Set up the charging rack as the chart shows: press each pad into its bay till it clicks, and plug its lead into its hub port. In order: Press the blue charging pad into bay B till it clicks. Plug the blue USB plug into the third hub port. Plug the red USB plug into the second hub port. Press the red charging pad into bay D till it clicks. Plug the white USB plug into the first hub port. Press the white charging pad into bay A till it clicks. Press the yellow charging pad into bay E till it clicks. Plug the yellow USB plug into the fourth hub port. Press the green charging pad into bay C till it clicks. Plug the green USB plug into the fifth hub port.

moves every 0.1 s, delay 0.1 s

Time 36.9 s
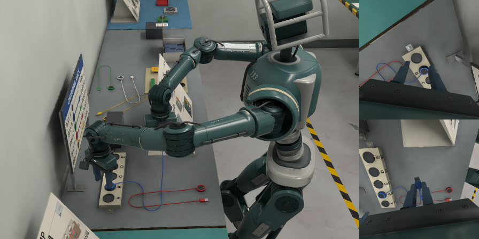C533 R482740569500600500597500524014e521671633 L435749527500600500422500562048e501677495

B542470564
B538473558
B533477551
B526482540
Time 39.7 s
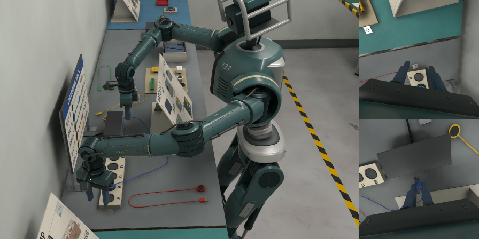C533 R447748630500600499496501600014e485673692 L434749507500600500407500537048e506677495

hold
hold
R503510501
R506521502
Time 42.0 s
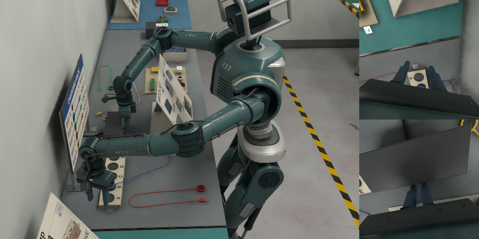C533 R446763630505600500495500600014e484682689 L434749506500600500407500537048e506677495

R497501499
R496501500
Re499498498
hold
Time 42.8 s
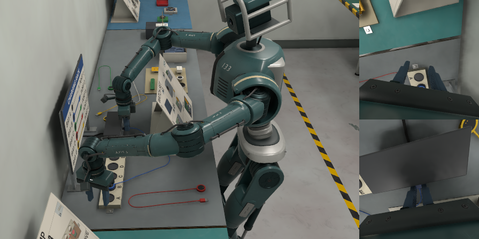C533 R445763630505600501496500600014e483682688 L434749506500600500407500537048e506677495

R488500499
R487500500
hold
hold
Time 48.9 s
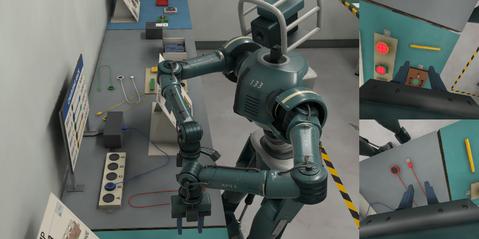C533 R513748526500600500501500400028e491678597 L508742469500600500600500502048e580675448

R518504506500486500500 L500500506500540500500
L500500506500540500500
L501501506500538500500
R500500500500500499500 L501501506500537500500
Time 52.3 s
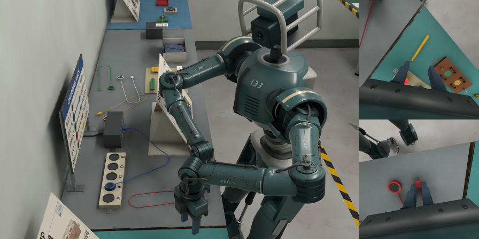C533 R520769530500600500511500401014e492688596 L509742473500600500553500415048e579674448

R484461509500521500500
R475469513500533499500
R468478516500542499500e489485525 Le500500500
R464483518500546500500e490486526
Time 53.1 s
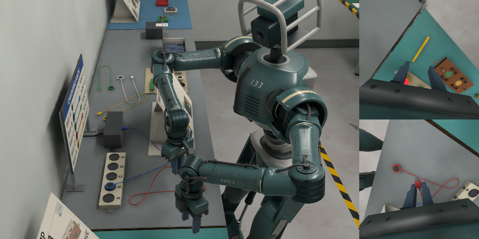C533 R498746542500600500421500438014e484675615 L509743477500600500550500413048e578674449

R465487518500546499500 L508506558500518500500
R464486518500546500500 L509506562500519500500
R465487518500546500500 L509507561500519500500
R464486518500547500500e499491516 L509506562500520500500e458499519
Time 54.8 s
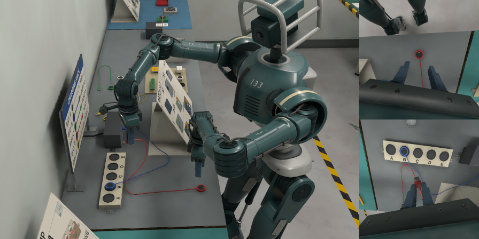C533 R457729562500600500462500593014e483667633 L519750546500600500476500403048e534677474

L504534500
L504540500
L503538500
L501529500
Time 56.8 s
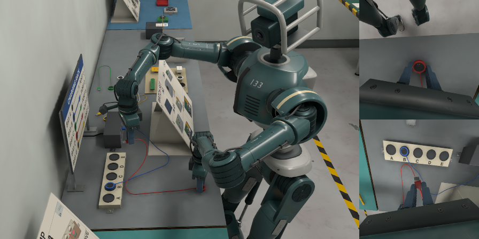C533 R457729562500600500463500593014e483667633 L521769546500600500476500403032e533689477

R503478499500505500500 L498461496500488500500
R502481499500505500500e503487499 L495461492500477500500
R501488499 L492468489500468500500
L491476487500461500500
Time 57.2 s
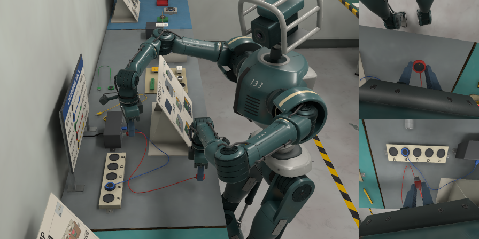C533 R458720562500600500470500596014e484662633 L519753543500600500501500400032e536680473

L490481486500457500500e510490490
L489484486500456500500e509489491
L489485486500456500500e509493492
L490486486500456500500e509494492
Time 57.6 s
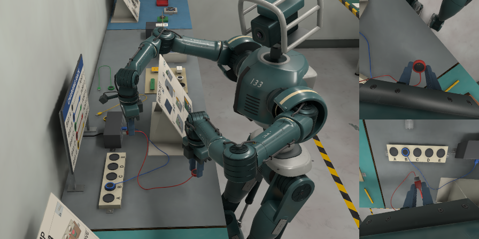C533 R458719562500600500470500596014e484661633 L515744537500600500562500421032e540676468

L490486485500456500500e509493493
L489486486500457500500e507492495
L488486485500456499500e507494495
L488486485500455500500e508493494
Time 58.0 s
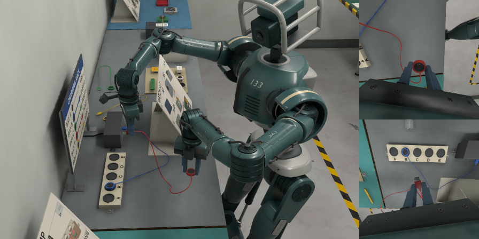C533 R458719562500600500470500596014e484661633 L510738531500600500597500477032e544673465

L488487485500456500500e508494494
L487487485500456500500e506494496
L486487484500456500500e506494496
L486487484500456500500e506494496
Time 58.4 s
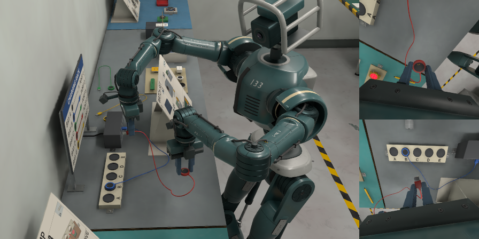C533 R458719562500600500470500596014e484661633 L504732524500600500590500544032e547670463

L485487484500456500500e504494498
L485488484500457500500e503494499
L485487483500456500500e504491499
L485488483500456500500
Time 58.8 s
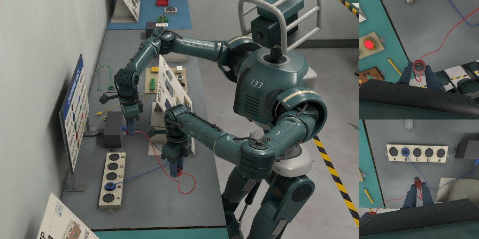C533 R458720562500600500470500596014e484661633 L498726517500600500543500590032e549667462

L485488483500457500500
L486488484500458500500
L488490487500465500500
L491493490500474500500
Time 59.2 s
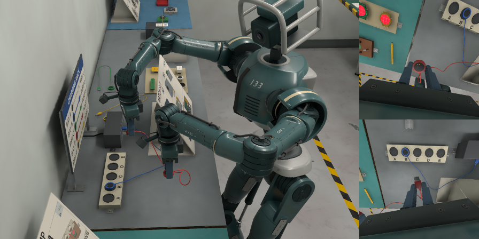C533 R458719562500600500470500596014e484661633 L491721510500600500480500598032e550665462

L495496495500486501500e500495501
hold
L500500500500500500500
hold
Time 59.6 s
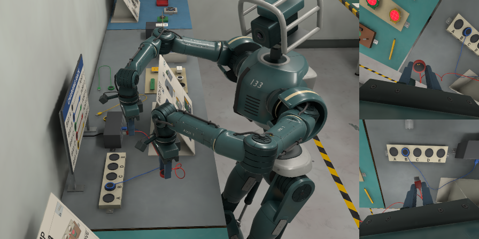C533 R458719562500600500470500596014e484661633 L489720508499600500462500593032e550663462

hold
B500499499
B502495495
B504489487
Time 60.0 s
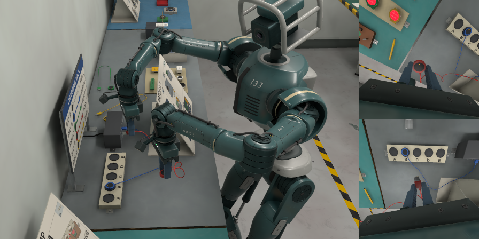C533 R458719562500600500471500596014e484661633 L489720508500600500463500593032e550663462

B506482480
B508476474
L500500501 B509471469
B510468465
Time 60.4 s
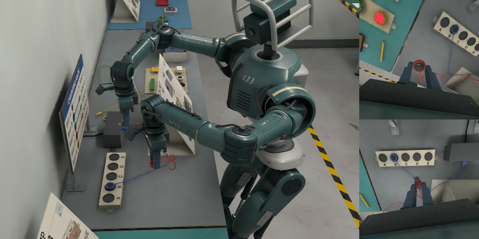C533 R451719578500600500477500597014e482661645 L479720522500600500469500595032e538663471

B510467463
B510467464
B510469466
B509472469
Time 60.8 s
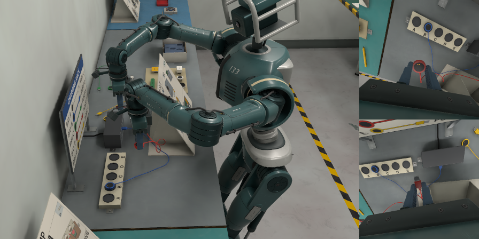C533 R443719607500600500488500599014e482661669 L465720548500600500480500598032e518663490

B507477474
B506482480
B504489488
B501496495
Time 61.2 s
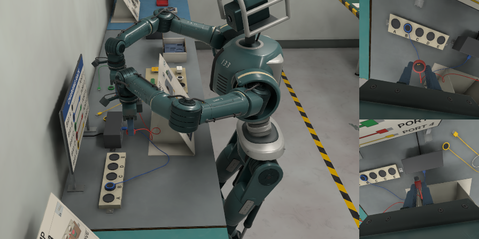C533 R440719626500600500495500600014e483661687 L457720566500600500487500599032e504663505

hold
hold
hold
hold
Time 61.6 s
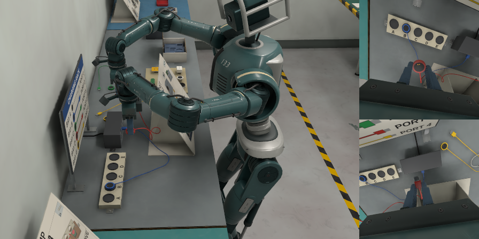C533 R440719626500600500496500600014e483661688 L457720566500600500488500599032e503663507

hold
hold
hold
Re502490498
Re504481495
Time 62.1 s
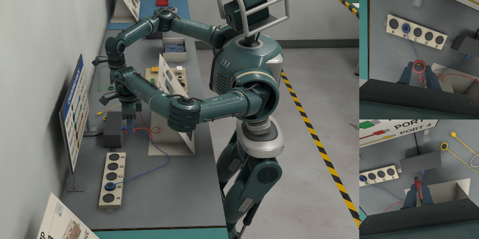C533 R440720626500600500496500600014e483661688 L456720566500600500488500599032e503663507

R501499499e505478493
Re505479492
Re506479491
Re506481491
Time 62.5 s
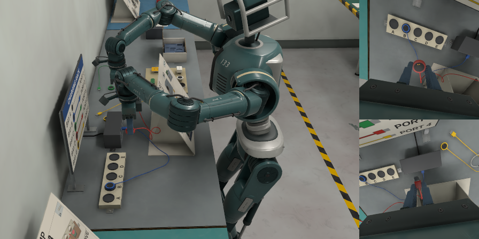C533 R440719626500600500496500600014e485652686 L456720566500600500488500599032e503663507

hold
hold
hold
hold
R509506511 L493507488500504500500
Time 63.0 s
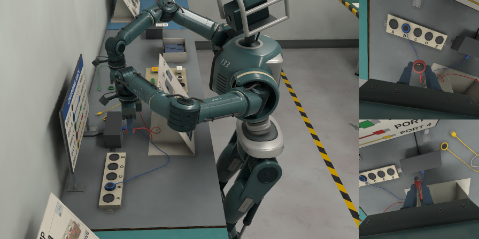C533 R440719627500600500496500600014e487647683 L456720566500600500488500599032e503663507

R519514522 L485516479500508500500
R524525523e507501528 L479527485500508500500
R525536517e504505519 L476535497499506500500
R520544504e497511505 L476540508499504500500
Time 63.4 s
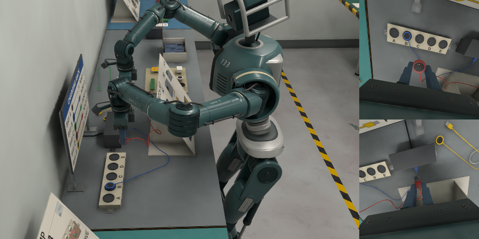C533 R448728634499600500496500600014e489647692 L449728560500600500498500600032e503667506

R514546493 L477541517
R509539489e489523493 L478540521
R506529491e491523496 L481539521
R503516494 L485535518
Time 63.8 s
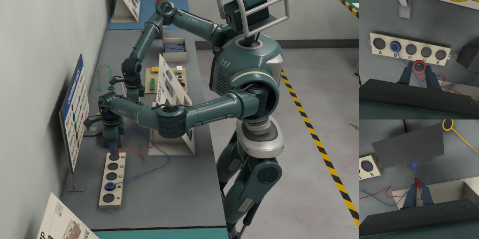C533 R454746632500600501496499600014e486655692 L440746567501600500500500600032e495676516

L490531512
L495528506
L499523502e498510505
L500514501e499503503
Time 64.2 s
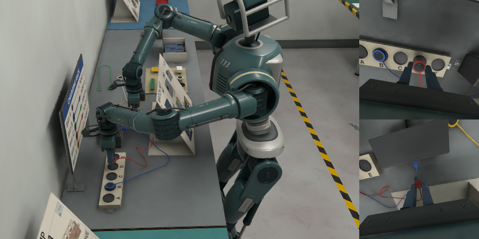C533 R455748631500600500496500600014e485658691 L436760572500600499500501600032e491684524

Le499501502
hold
hold
hold
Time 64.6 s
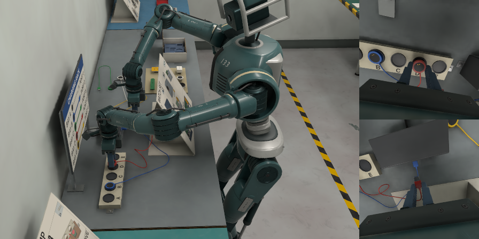C533 R455748631500600500496500600014e485658691 L436762572500600499500501600032e490685525

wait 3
L500503500
L501506501
L501507501
L500506500
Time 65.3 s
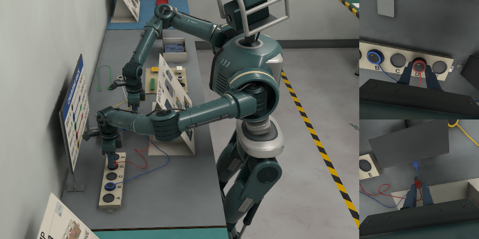C533 R455748631500600500496500600014e485658691 L436763572500600500500500600032e490685525

L500505500
L500505500
hold
hold
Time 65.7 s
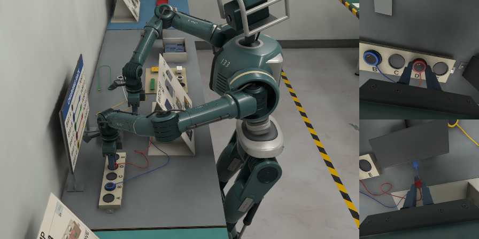C533 R455748631500600500496500600014e485658691 L436765572500600500500500600032e490687526

hold
hold
L500503500500500500511
hold
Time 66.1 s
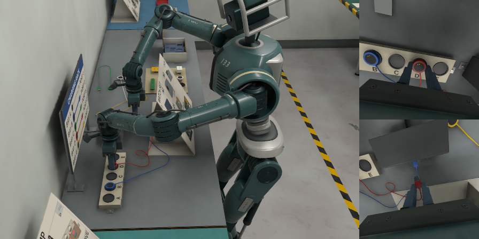C533 R455748631500600500496500600014e485658691 L436765572500600499500501600032e490687526

hold
hold
L500498500
L500494500501500500500
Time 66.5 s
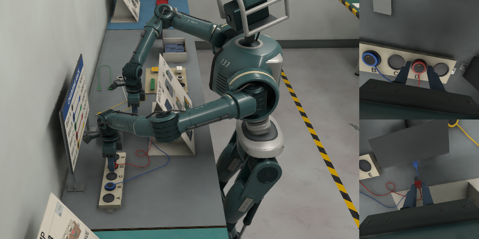C533 R455748631500600500496500600014e485658691 L436766572500600499500501600043e490687526

L499491500
L499494499
L500498500
hold
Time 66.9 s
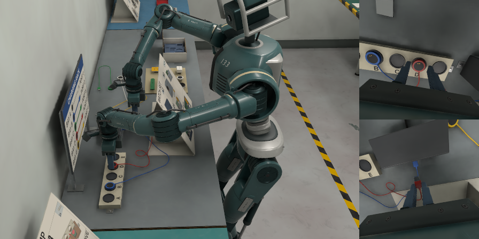C533 R455748631500600500496500600014e485658691 L436763572500600500500500600043e491686525

L500500500500500500469
hold
hold
hold
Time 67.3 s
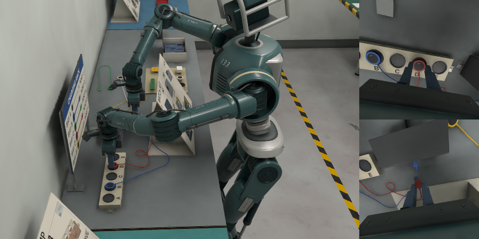C533 R455748631500600500496500600014e485658691 L436763572500600500500500600026e491686525

hold
hold
L500501500
L500504500
L500506500
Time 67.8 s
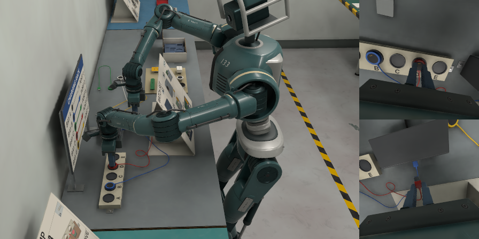C533 R455748631500600500496500600014e485658691 L436763572500600500500500600012e491686525

L500504500
hold
hold
L500507500
L500510500
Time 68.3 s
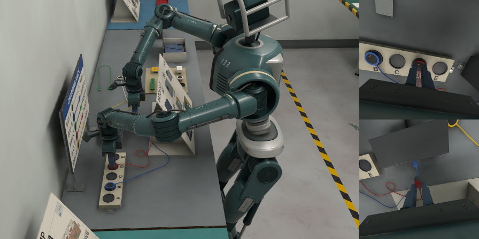C533 R455748631500600500496500600014e485658691 L436764572500600500500500600012e491686525

L500513500
R499501500 L500515500
hold
hold
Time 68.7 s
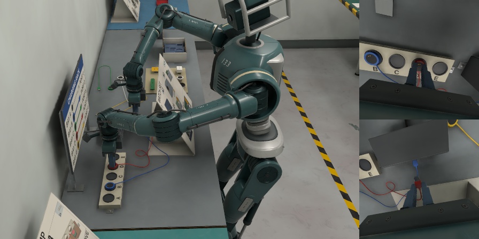C533 R455748631499600500496500600014e485658691 L436765572500600500500500600012e490687525

hold
R495510491 L502498500500500500536
R491519482 L505480499e504485489
R491523479 L509462495e507476482
R492523482 L517455490e511474477
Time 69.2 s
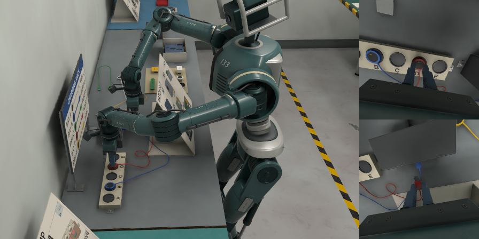C533 R453753628500600500496500600014e483661687 L437761572500600500500500600023e491684524

R492523489 L526462480
R493521496 L533475471
R496513499 L532484471
L525488478
